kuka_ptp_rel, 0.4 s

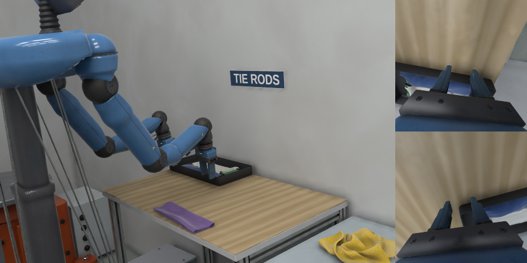R joints -16 28 78 5 -98 20, 606 -47 932, 12 12 -99, 5 99 13, 46. L joints 5 26 82 8 -102 -7, 608 236 931, 11 -12 -99, 7 99 -11, 46. Torso joints 737. Base. Camera -557 -1558 1544, 58 78 -22, 79 -61 -9

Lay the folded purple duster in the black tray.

R: PTP_REL {A1 5.38, A2 -11.75, A3 17.56, A4 0.20, A5 -5.78, A6 -4.86}
L: PTP_REL {A1 -8.19, A2 -9.35, A3 13.82, A4 -1.01, A5 -3.00, A6 8.24}
